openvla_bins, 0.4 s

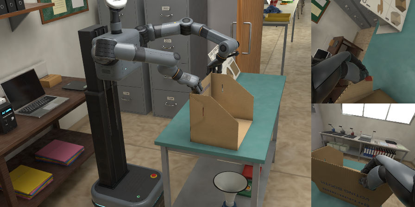R 217 -70 1752, 36 62 69, 86 7 -51, 0, tips 17 39 123, 24 52 125, 6 52 124, -13 53 121. L 365 -149 2026, 2 98 19, 55 15 -82, 0, tips 26 -48 122, 24 -58 127, 6 -52 125, -13 -53 121. Base. Camera 937, -7 -91 -41

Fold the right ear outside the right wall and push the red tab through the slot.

128 128 128 128 128 128 0 128 128 128 128 128 128 128 128 128 128 128 128 128 128 128 129 128 128 1 133 102 113 126 146 119 128 137 123 128 131 128 128 128 128
